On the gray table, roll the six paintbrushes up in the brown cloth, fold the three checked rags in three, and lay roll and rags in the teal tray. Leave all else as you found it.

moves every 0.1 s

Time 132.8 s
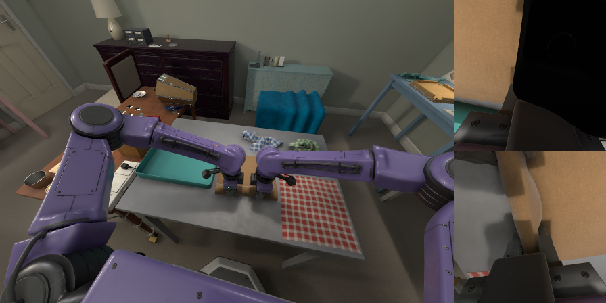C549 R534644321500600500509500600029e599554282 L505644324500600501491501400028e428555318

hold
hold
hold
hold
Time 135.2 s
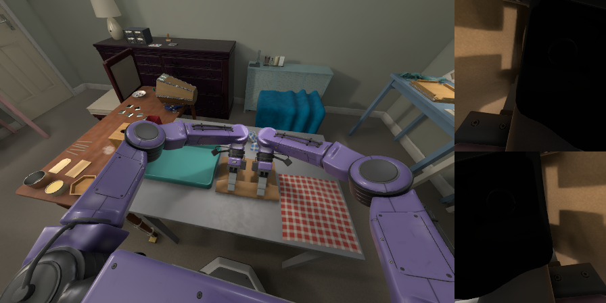C549 R534640319488569429512572568025e580570292 L506640324487568428488427433025e448570322

R500498499485502503500 L500498501486501503500
R500498500487501502500 L500499500488501503500
R500498499491501502500 L500499500491501502500
R500499499494500501497 L501499500493501501500
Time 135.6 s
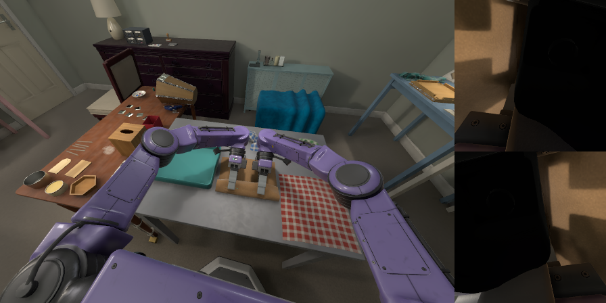C549 R534639319485556419511583555025e574575293 L506639324484556419490417445025e455575321

R500500500496500501500
R500500500
hold
hold
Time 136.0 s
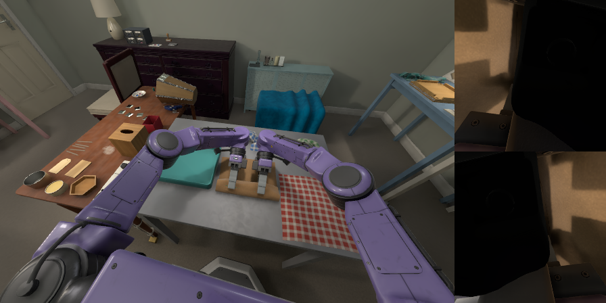C549 R534639319484553417510585552025e572577293 L506639324483553417490415448025e457576320

hold
hold
hold
R500500500502501499500 L500500500502500500500
R500499500505501499503 L500499501504500499503e491498501
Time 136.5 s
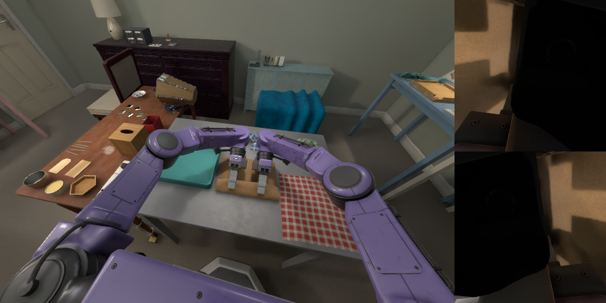C549 R534639319484553417510585552025e572577293 L506639324483553417490415448025e457576320

R500499501508501498500 L501499502508500498500
R501499503511500498504e519486497 L500499503511499498504
R501499504515500497500 L501499504514499497500
R501499506517500497506 L501498506517500496506
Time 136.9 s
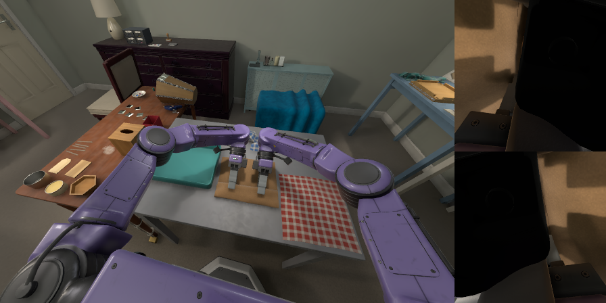C549 R535639319485562423512579560032e578572292 L506639325484561422489421440032e451573321

R502499508519500496500 L502499508519500496500
R502500509520500496509 L502499509520500496508
R502500510520500496500 L502501510520500496500
R502501511519500497509e519484491 L503501511519500496509
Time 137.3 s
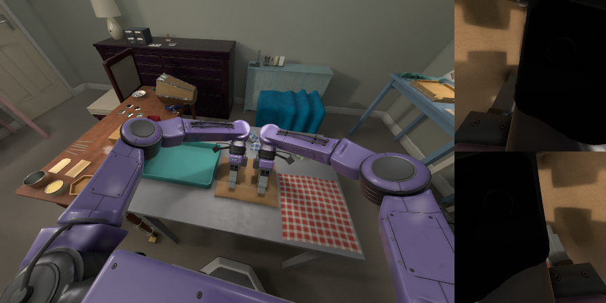C549 R535639323489580441516560578047e585564290 L507639328488580441485440422046e445566322

R503501512518500497500e516488493 L503501512518500496500
R504500512517500497508e514489493 L503500512517500496508e486493500
R503497511517500497500e513486493 L503497511517500496500e485491498
R502493510517500496500e512482491 L502493510517500496503
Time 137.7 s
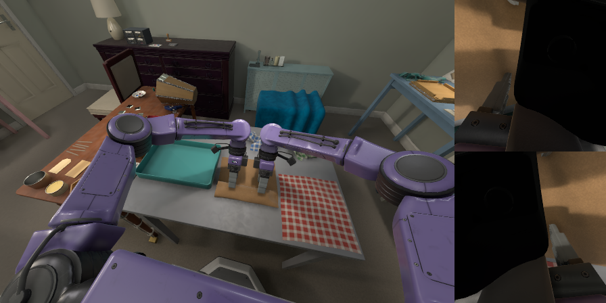C549 R536639327492591460518541589064e590560287 L508639332492591459482458411063e440563321

R501487507516500497500e512480490 L501487507516500497500
R501483503516500497507e513479489 L501483503515500497504
R500483498516500497500 L500483497516500497500
R498486492517501496503 L499486492517500496504
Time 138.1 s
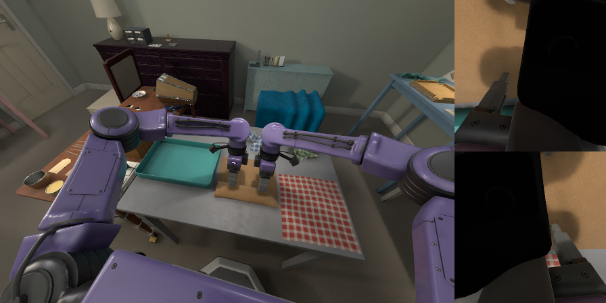C549 R537635328495597476519524595071e595553283 L508635334495597475481475405070e435557320

R497491489516500497500 L497491489516500497500
R497494488514500497500 L497494488514500497500
R498497490510500498500 L498497490511500498500
R499498493507500499500 L498498493508500498500
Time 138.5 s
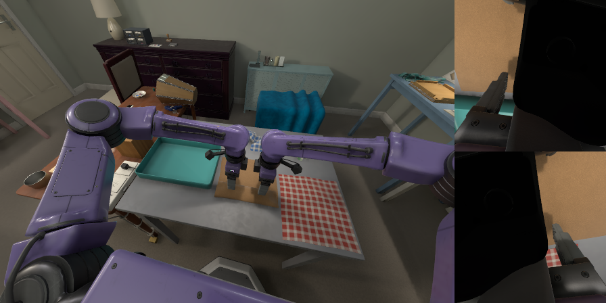C549 R536632325499600496520504598074e598546279 L507632330499600496481496402074e429552318

R499499496504500499500
hold
hold
hold
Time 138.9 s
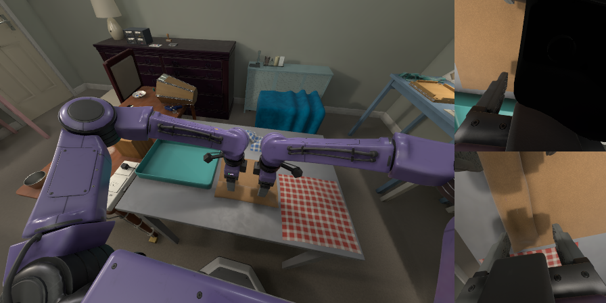C549 R535632324500600500520500598074e599545278 L507632329500600500481500402074e428551317

R502500498500500500497 L497500499500500500497
R505500494 L494500497
R508499490 L489500494500500501497e489502498
R511499487500500500497 L485500492
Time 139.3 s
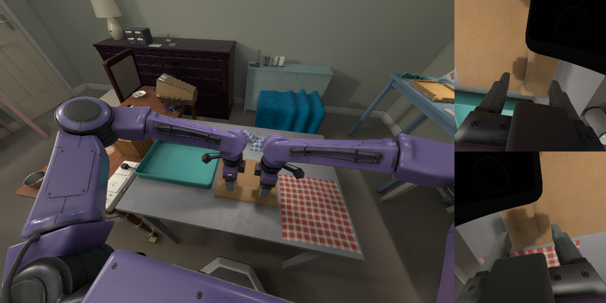C549 R537632322500600500520500598071e600544277 L505632328500600500481500402068e426551316

R514500483 L481500490500500501497
R517501480500500500497e520501485 L478500489
R517503478 L476502488500500500497
R517505478500499500497 L476505487
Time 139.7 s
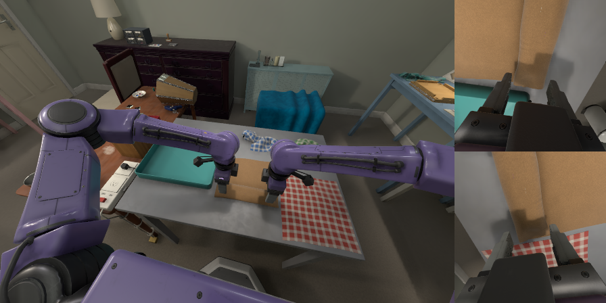C549 R542632316500600500520500598065e606544272 L498632325500600500481500402062e419551314

R514508482 L480509488500500500497
R510511485499500500497 L485511490
R506511490 L490511492500500500497
R504509493500500500497 L493509495
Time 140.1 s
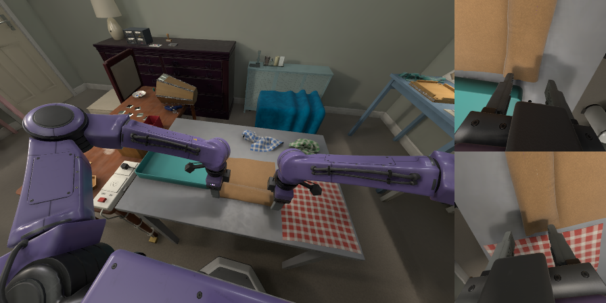C549 R546635310500600500519500598059e611545269 L492635321500600500481500402056e414552312

R503506496 L496505497500500501497
R501503498500500500497
L500501499500500500497
R500500500500500500497
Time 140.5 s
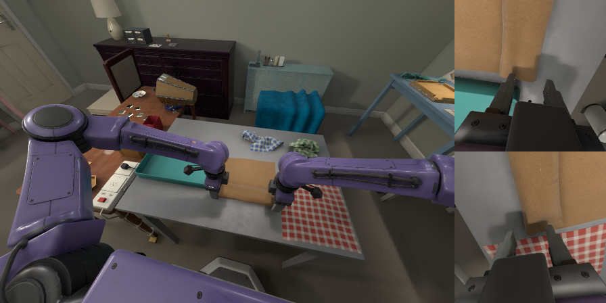C549 R547637309500600500519500598053e611545268 L491636320499600500481500402050e413552312

L500500500500500500497
R500499500500500500497
L500499500500500500497
R500499500500500500497
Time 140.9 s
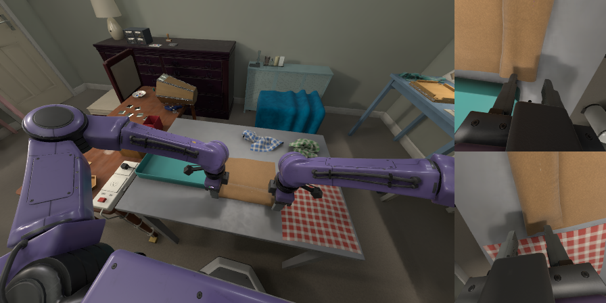C549 R547636309500600500519500598047e611545268 L491636320500600500481500402044e413552312

L500500500500500500497
R499500500500500500497
L500500500500500500497
R500500500500500500497
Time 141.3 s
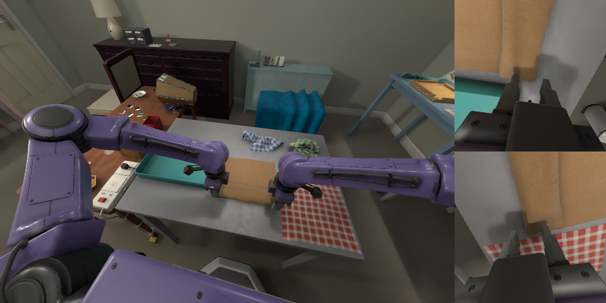C549 R547636309500600500519500598041e611545268 L491636320500600500481500402038e413552312

L500500500500500500497
R500500500500500500497
L500500499500500500497
R500500500500500500497
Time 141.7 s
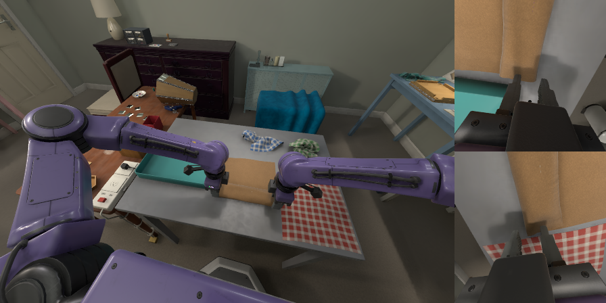C549 R547636309500600500519500598035e611545268 L491636320500600500481500402032e413552312

L500500500500500500497
R500500500500500500495 L500500500500500500494
hold
R500501500 L500501500
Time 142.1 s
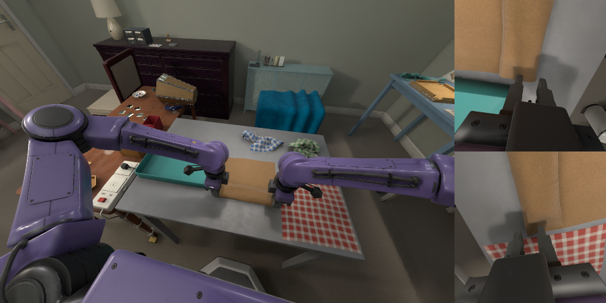C549 R547636309500600500519500598027e611545268 L491637320500600500481500402026e413552312

R500503500 L500503500
R501504500 L499504500
R501505500 L499505500
R501506500 L499506499e499506501
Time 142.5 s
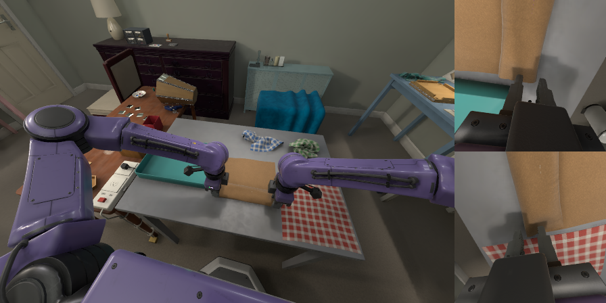C549 R547638309500600500519500598027e611546269 L491638320500600500481500402026e413553312

R500506500 L500507499
R500507500 L500507499
R500507500 L500507500
R501507499 L500507500
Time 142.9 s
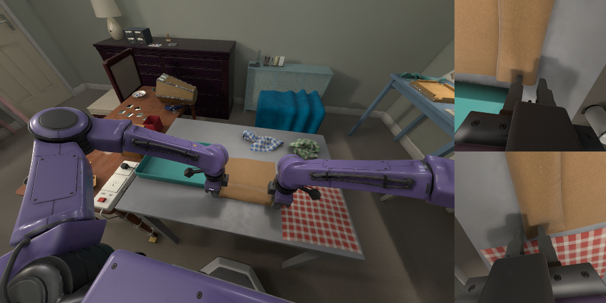C549 R547640309500600500519500598027e611547269 L491640320500600500481500402026e413554313

R501507499 L500507500
R500507500 L500507500
R500507500 L500506500
R500506500 L500506500
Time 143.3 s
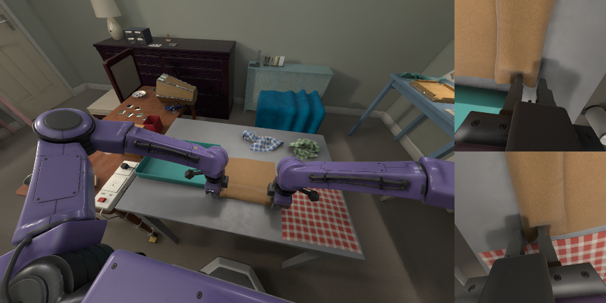C549 R547642309500600500519500598027e610548270 L491642320500600500481500402026e414555313

R500505500 L500505500
R500503500 L500504500
R500502500
R500502500
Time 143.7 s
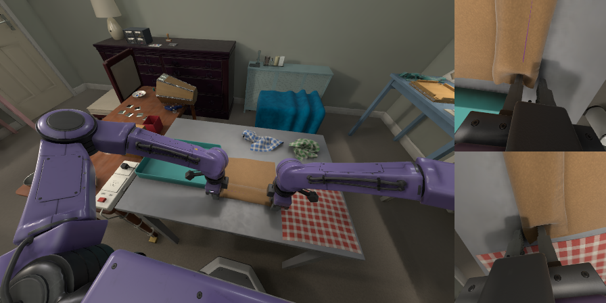C549 R547644309500600500519500598027e610548271 L491644320500600500481500402026e414556314

Re501504501 L500501500
hold
hold
hold
